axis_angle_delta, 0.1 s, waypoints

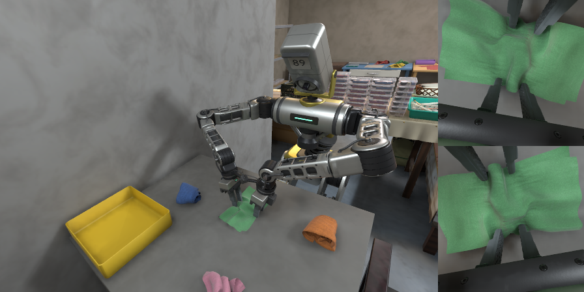R 416 -124 15, -2 21 -98, 100 8 0, 28. L 409 -22 14, 1 -20 -98, -100 -8 1, 32. Base. Camera 943 330 637, -63 -63 -45, -68 73 -8

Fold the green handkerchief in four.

right position: 0.0 0.0 -0.2; rotation: 0.89 0.07 0.45 0.6; gripper: 2.8
left position: 0.0 0.0 -0.1; rotation: -0.92 0.38 -0.03 0.2
base: 0.0 0.0 0.0
